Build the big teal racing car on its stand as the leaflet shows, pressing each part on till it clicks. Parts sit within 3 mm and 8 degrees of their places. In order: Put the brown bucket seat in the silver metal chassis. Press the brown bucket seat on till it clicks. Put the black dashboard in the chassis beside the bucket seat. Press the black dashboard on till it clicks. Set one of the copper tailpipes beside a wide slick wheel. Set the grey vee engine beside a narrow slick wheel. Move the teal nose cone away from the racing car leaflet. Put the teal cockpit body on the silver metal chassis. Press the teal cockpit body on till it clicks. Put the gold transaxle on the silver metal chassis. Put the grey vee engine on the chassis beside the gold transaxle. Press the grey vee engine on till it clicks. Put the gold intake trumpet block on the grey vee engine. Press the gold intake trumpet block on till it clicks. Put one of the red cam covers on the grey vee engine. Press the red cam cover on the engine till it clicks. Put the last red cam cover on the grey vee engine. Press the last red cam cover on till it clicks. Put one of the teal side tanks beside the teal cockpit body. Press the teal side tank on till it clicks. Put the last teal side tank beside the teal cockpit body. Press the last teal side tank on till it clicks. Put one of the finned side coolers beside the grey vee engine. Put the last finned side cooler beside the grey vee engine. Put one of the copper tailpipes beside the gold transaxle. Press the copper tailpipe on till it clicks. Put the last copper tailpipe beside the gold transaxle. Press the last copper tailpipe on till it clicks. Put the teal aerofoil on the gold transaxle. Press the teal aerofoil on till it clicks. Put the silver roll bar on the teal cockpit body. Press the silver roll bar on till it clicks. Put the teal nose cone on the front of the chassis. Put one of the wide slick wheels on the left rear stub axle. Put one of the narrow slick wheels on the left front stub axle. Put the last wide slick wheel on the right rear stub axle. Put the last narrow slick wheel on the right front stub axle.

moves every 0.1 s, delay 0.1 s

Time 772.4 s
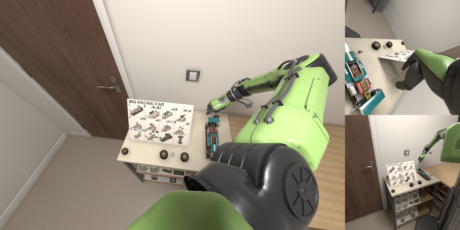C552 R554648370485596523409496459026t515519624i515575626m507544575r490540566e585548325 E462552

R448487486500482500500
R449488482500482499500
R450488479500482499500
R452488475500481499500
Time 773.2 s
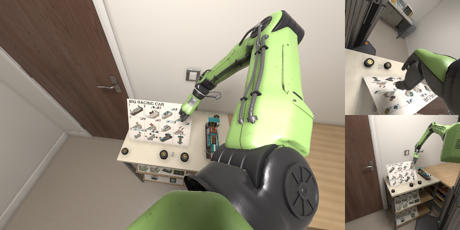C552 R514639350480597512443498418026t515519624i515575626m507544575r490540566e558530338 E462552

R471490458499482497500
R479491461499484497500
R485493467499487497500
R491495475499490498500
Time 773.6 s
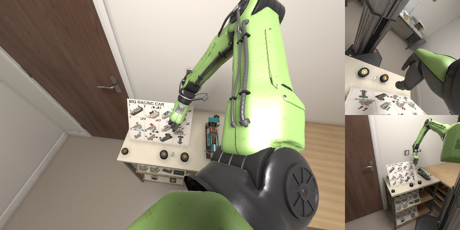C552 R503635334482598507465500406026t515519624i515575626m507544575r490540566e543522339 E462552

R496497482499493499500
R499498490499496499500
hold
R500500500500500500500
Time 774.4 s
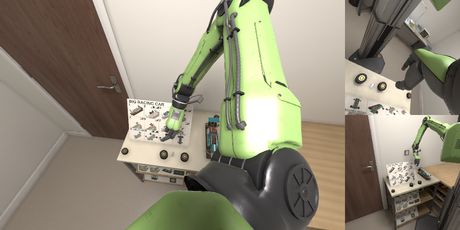C552 R501634327483598505473500404026t515519624i515575626m507544575r490540566e539520339 E462552

R500507500e500507500
R500513500e501513500
R499518500e500518500
R499521500e500521500
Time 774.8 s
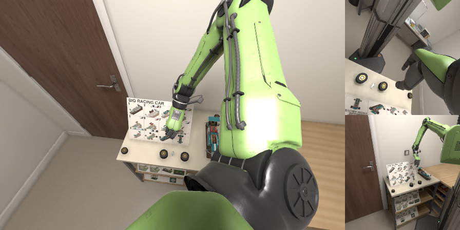C552 R501634327483598505473500404026t515519624i515575626m507544575r490540566e539520339 E462552

R499526500e500524500
R499528500e500526501
R499527500e500525501
R499526500e500524500
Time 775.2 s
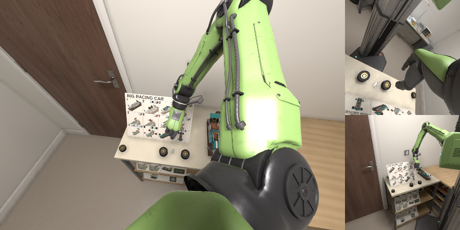C552 R501635327483598506473501404026t515519624i515575626m507544575r490540566e539521339 E462552

R498524500e500523500
R498525500e500524500
R498525500e500523500
R498525500e500524500
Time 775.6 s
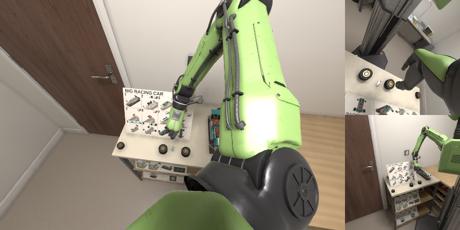C552 R501635327484598506473501404026t515519624i515575626m507544575r490540566e539521339 E462552

R498524500e500523500
R498523500e500523500
R498524500e500523500
R498524500e500523500
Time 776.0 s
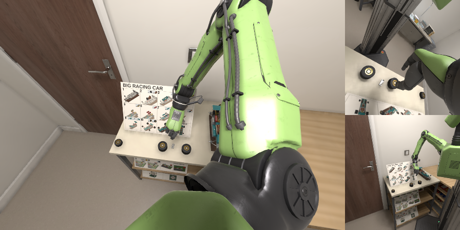C552 R501635327484598506473501404026t515519624i515575626m507544575r490540566e539521339 E462552

R498525500e500524500
R498524500e500523500
R499524500e500524500
R499524500e501523500
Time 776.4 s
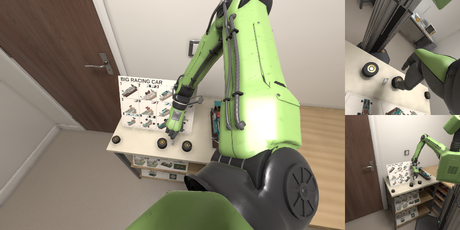C552 R501635327484598505473501404026t515519624i515575626m507544575r490540566e539521339 E462552

R498524500e500523500
R498522500e500522500
R498519500e501521499
R499514500e501516499
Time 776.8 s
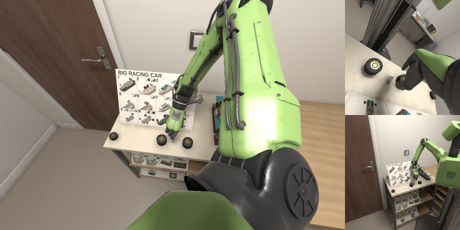C552 R501634327483598505473500404026t515519624i515575626m507544575r490540566e539520339 E462552

R500508500e501509500
hold
hold
hold
hold
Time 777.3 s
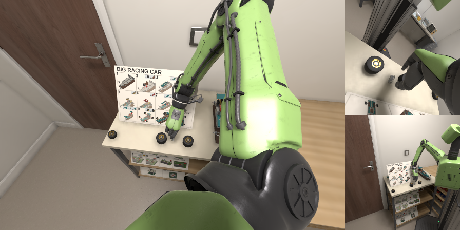C552 R501634327483598505473500404026t515519624i515575626m507544575r490540566e539520339 E462552

R500502500
R500507500e500508500
R500516500e500516500
R499523500e500523500
R499527500e500525500
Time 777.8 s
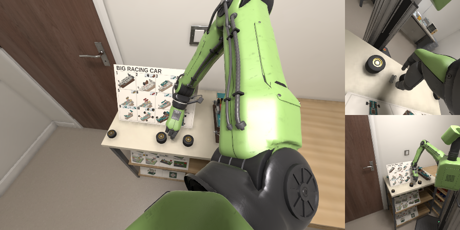C552 R501634327483598505473500404026t515519624i515575626m507544575r490540566e539522339 E462552

R499526500e500525500
R499522500e500523500
R499515500e501517499
hold
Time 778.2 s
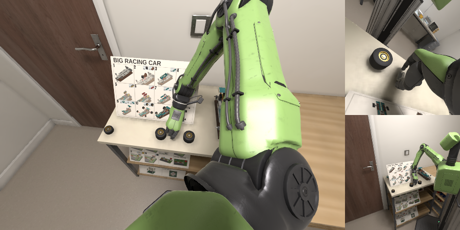C552 R501634327483598504473500404026t515518624i515574625m507544575r490540566e539520339 E462552

hold
Ri500502500
hold
Rt499500500i500503500
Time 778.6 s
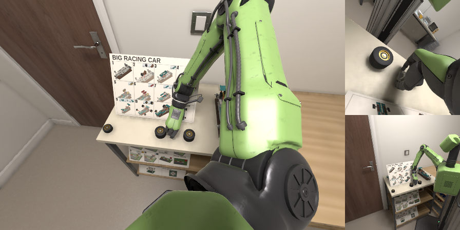C552 R500633327483598505473500404026t516518624i515574625m507544575r490540566e539520339 E462552

Rt499505500i500496500
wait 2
Rt500505500i500496500
Rt500505500i500495500
hold
Rt500506500i500495500
Rt500506500i500494500
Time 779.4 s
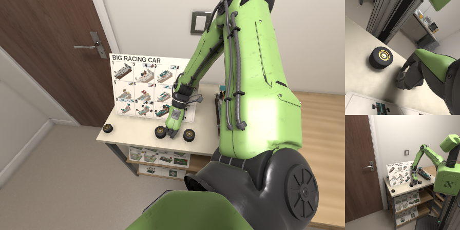C552 R500633327483598505473500404022t514521625i515572626m507544574r490540566e539520339 E462552

Rt500507500
Rt501507500i501493500
Rt501508499i501492499
Rt501508499i501491499
Rt501507499i501491499
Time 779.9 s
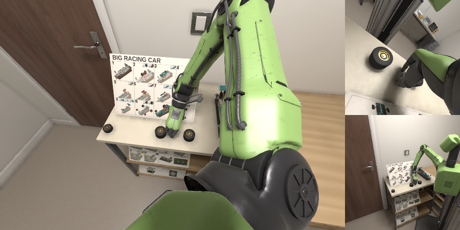C552 R500633327483598504474500404015t514527625i514570626m507544574r490540566e539520339 E462552

Rt501502500i501494500
Rt501503499i501492498m500500499
Rt501507498i502488497m500500497r500500497
Rt501508498i502487497
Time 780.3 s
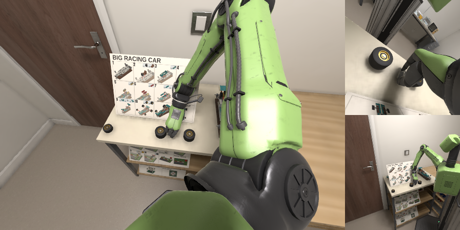C552 R501633327483598504473499404012t515529624i514569626m507544574r490540566e539520339 E462552

Rt501508498m500500497r500500497
Rm500500497r500500497
Rm500500497
Rm500500497r500500497
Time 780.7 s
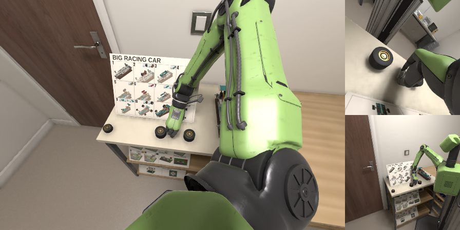C552 R501633327483598504473499404011t515530624i514568626m507544569r490540561e539520339 E462552

hold
R501499502i502488497m500500497r500501497e499497501
R501492502e499490501
R500483501m500500497r500501498e499481500
R500475499e500477499
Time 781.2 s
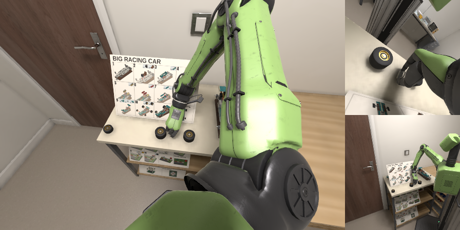C552 R501634327483598504473500404011t515529624i515566625m507544566r490541558e539519338 E462552

R500471499t500509498i501491498m500501497r500501498e501474499
R501472500e501475499
R501474500e500476500
R501476500e500477500
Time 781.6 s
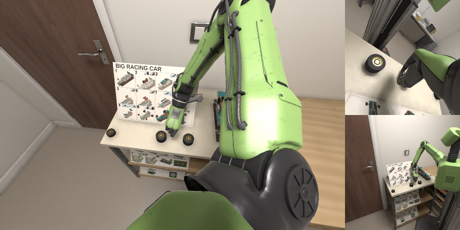C552 R500632327483598504473499404012t514529624i515566625m507545563r490542556e539518338 E462552

R501475500e500477500
R502475500t501510497r500501500e500477500
R502476500e501477500
R502479499e500479501
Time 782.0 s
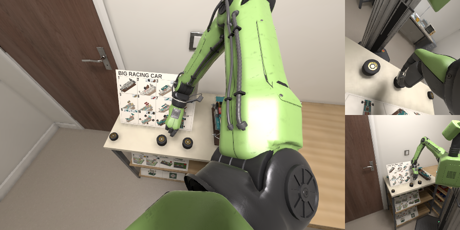C552 R500632327483598504473499404012t514529624i515566625m507545563r490543556e539518338 E462552

R502485499e499483501
R501493499
hold
hold
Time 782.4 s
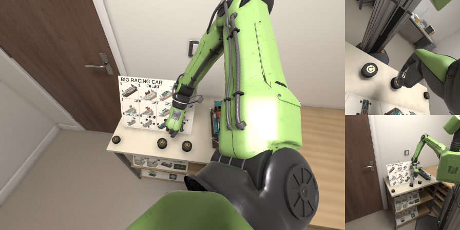C552 R501634327483598505473500404012t515529624i515566625m507545563r490543556e539521339 E462552

hold
hold
B500500499
B499500492
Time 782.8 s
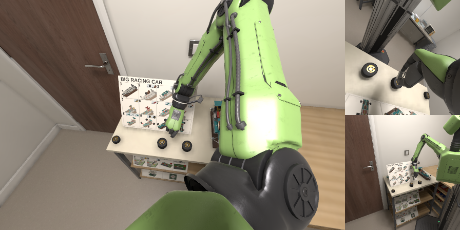C552 R501634327483598505473500404012t515529624i515566625m507545563r490543556e539520339 E462552

B497500477
B495500459
B494500444
B492500434
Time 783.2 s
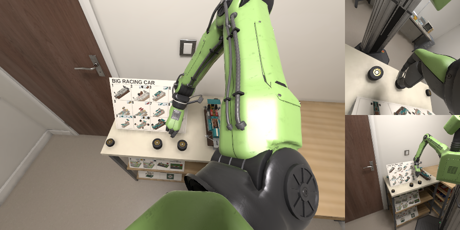C552 R501634327483599505473500404012t515529624i515566625m507545563r490543556e539520339 E462552

R501500500 B492501430
B492501432
B493500440
B494500451
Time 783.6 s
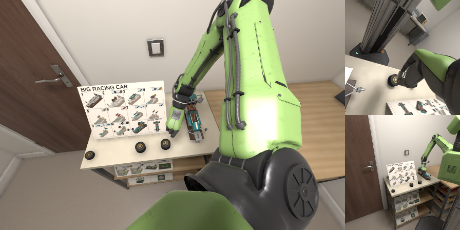C552 R501634327483598505473500404012t515529624i515566625m507545563r490543556e539520339 E462552

B496500467
B498500484
R498499500
hold
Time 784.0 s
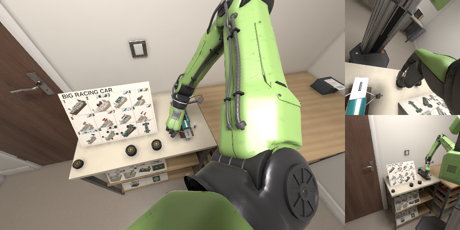C552 R501634327483598505473500404012t515529624i515566625m507545563r490543556e539520339 E462552

hold
hold
hold
R500500507501504499500
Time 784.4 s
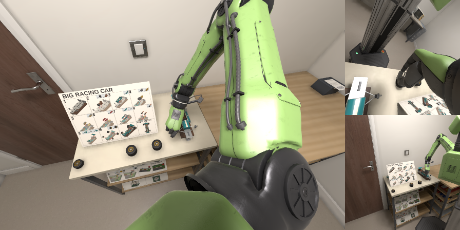C552 R501634327483598505473500404012t515529624i515566625m507545563r490543556e539520339 E462552

R500500515502509499500
R501499524502514499500
R502498529502518499500
R503497531503520499500
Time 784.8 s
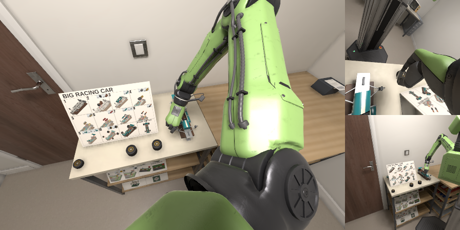C552 R501633336486599510456503410012t515529624i515566625m507545563r490543556e544521338 E462552

R504498531503520499500
R505497530502519499500
R506497530501520499500
R507496530501520500500
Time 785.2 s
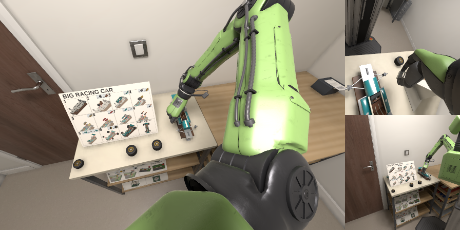C552 R504632349492598516433506426012t515529624i515566625m507545563r490543556e552523337 E462552

R508497529501520500500
R509496528500520501500
R510496528500520501500
R511496527500519502500
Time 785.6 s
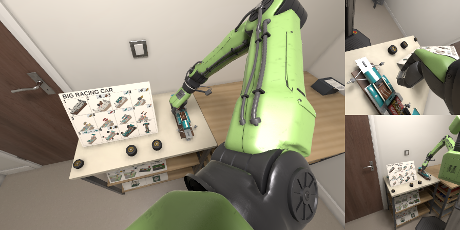C552 R508631361496598518414505449012t515529624i515566625m507545563r490543556e560525336 E462552

R512496526499519502500
R511497522499517502500
R509497519499514501500
R507498514500510501500
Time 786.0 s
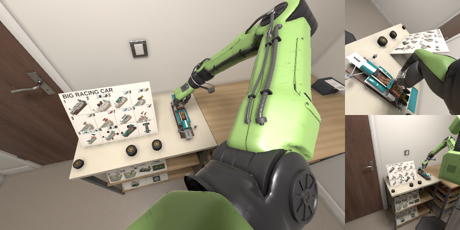C552 R512629371498598517404503471012t515529624i515566625m507545563r490543556e565528334 E462552

R505499509500507501500
R503499504500504501500
R501499502
hold
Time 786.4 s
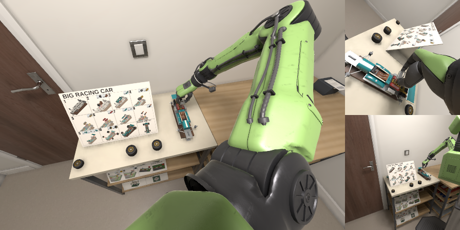C552 R514629373497599517402501478012t515529624i515566625m507545563r490543556e567529333 E462552

R499500500
R499501499
R500506499e499505500
R500513500e499514500
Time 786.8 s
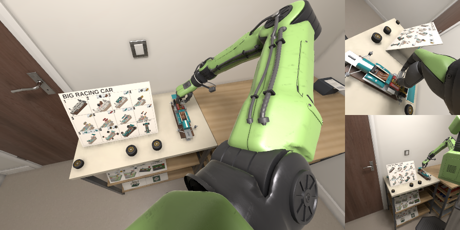C552 R514629373498598517403502478012t515529624i515566625m507545563r490543556e567529333 E462552

R500521501e499520500
R499525501e499523501
R499526500e499523501
R499522500e499522500
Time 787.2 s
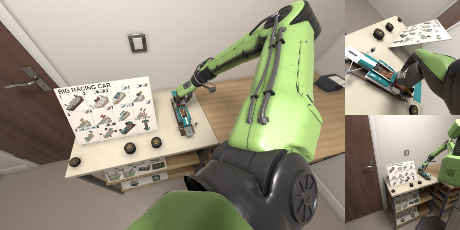C552 R514629373498598517403502478012t515529624i515566625m507545563r490543556e567529333 E462552

R499514500t502509498e499516500
hold
R500499500
hold
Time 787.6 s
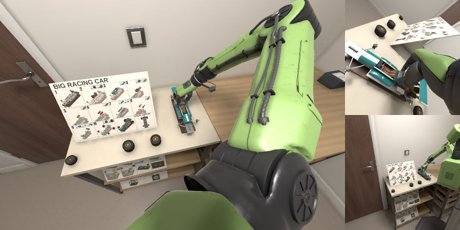C552 R514629373497598517403501478012t516529624i515566625m507545563r490543556e567528333 E462552

hold
hold
R500502500
R500504499
R500505499e499505500
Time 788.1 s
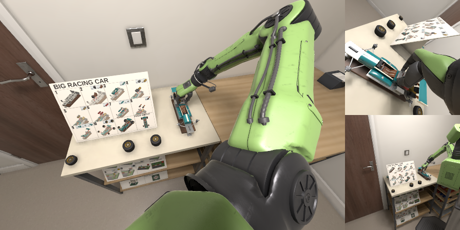C552 R514629373497598517403501478012t516529624i515566625m507545563r490543556e567529333 E462552

Re499504500
hold
R500500500
hold
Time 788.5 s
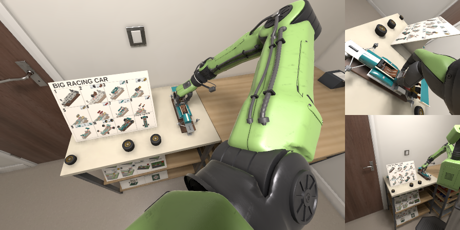C552 R514629373497598517403501478012t516529624i515567626m507545563r490543556e567529333 E462552

hold
Rt500505499i501495499
Rt500501500i500499500
Rt500499500i500501500
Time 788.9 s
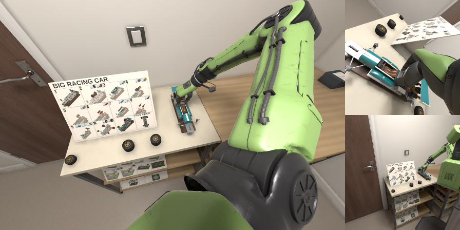C552 R514629373498598517403501478012t516529624i515567626m507545563r490543556e567529333 E462552

Rt500497500i500503500
Rt500496500i500504500
hold
Rt500497500i500501500m500499503r500499503
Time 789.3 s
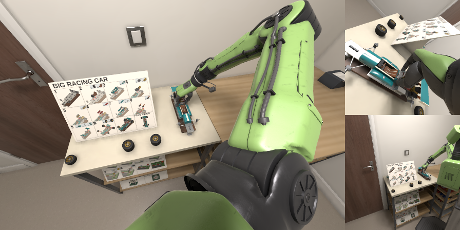C552 R514629373498598517403501478017t515526624i515571626m507545563r490543556e567529333 E462552

Rm500499506r500499505
Rr500499505
Rt500499500m499500506r500499506
Rm499500506r500499505
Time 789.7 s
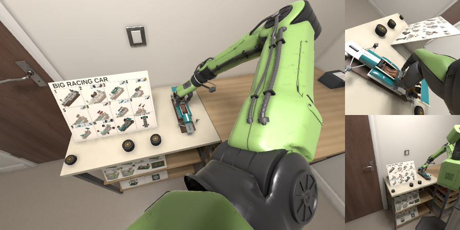C552 R514629373498598517403501478019t515524624i515571626m507544568r490542561e567529333 E462552

Rr500499504
Rm500500502
Rm500500502
Rm500500501
R500498500
R500492500e499492500
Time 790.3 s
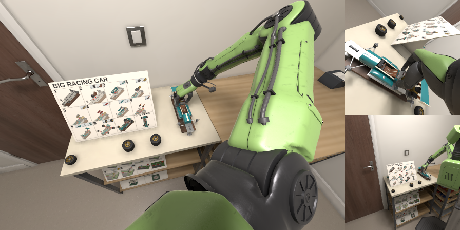C552 R514629373497598517403501478019t515523624i515572626m506543574r490541565e567529333 E462552

R500485500e499484500
R500481499e499480500
R500484499e500484500
R500491500
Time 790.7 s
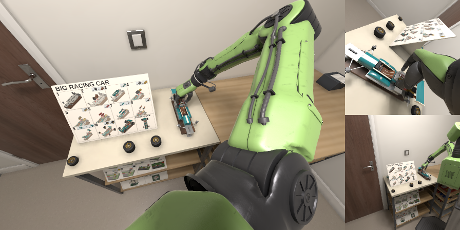C552 R514629373498598517403502478019t515523624i515572626m506543574r490541565e567528333 E462552

R500498500
hold
hold
hold
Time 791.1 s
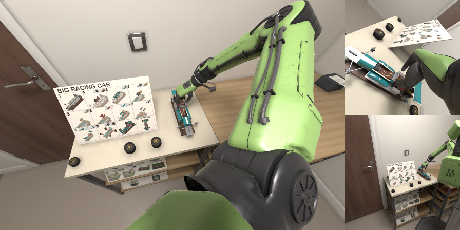C552 R514629373497598517403501478019t515523624i515572626m506543574r490541565e567529333 E462552

R499499499t499505500i500493500
R498500498
Rt500505500i501493500
Rt501504500i501493499
R500499500t500504500i500493500
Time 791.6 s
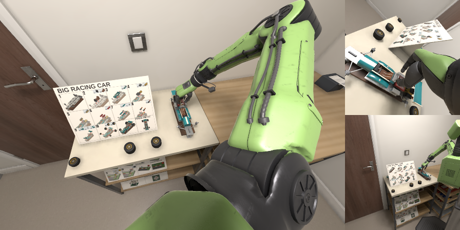C552 R513629373497598517403501478011t515528624i515565626m506543574r490541565e567528333 E462552

Rt500504500i500494500
Rt500504500i500495500
Rt500504500i501493500
Rt500504500i501494500
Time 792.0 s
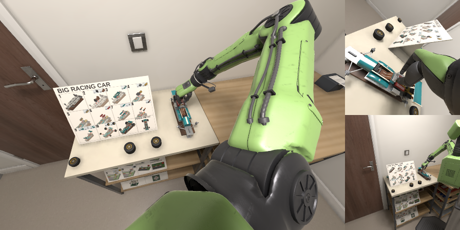C552 R513628373497598517403501478003t515533624i516557626m506543574r490541565e567528333 E462552

Rt500505500i501494499
Rt500505500
Rt500505500
Rt500505500
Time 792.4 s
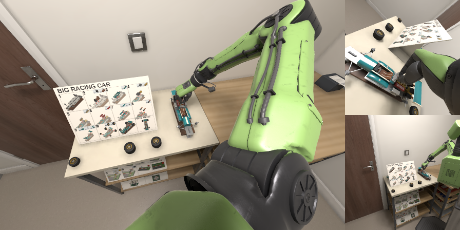C552 R513628373497598517403501478000t515538625i517551625m506543574r490541565e567528333 E462552

Rt500503499i500498499
Rt500507498i501492498m500500498r500500499
Rt500505498i501494498m500500497r500500497
Rm500500497
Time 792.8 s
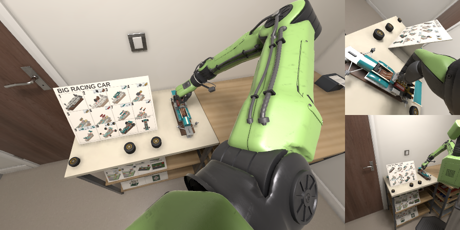C552 R513628373497598517403501478000t515540625i517551625m506544572r490541564e567528333 E462552

R500500500m500500497r500500497
R500501500m500500497r500501498
R500502500t501504499
R500503499i501496499
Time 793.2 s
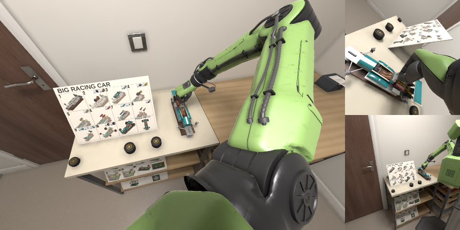C552 R513629373498598517403501478000t515540624i517551625m506544569r490541561e567528333 E462552

R500504500r500500499e499504500
R500504500t500504498e499504500
R499505500t501505498i501494498e499505500
R500507500t501509497i501491497m500501498r500500499e499505500
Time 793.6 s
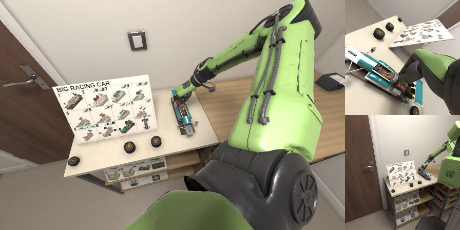C552 R513628373497598517403501478000t515539624i517551625m506544568r490541560e567528334 E462552

R501508500m500500497r500501497e500506500
R501501501t501510497e500499500
Rt501509498i501494498m500500497
Rt501509498i501496499m500501500
